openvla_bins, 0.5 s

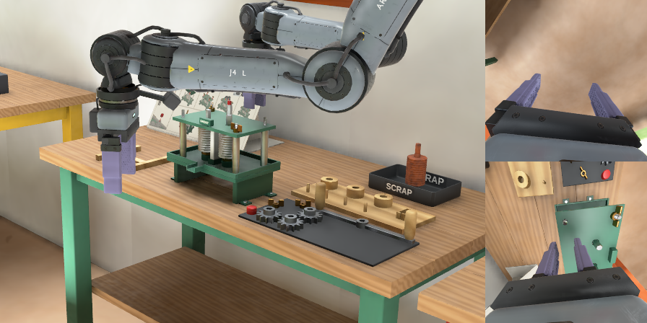R 30 -147 1999, -2 95 30, -65 22 -73, 32. L -206 25 1364, -2 96 29, -9 29 -95, 94. Camera 673, 2 -96 -29

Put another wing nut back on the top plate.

155 202 66 129 108 122 87 128 128 128 128 128 128 255
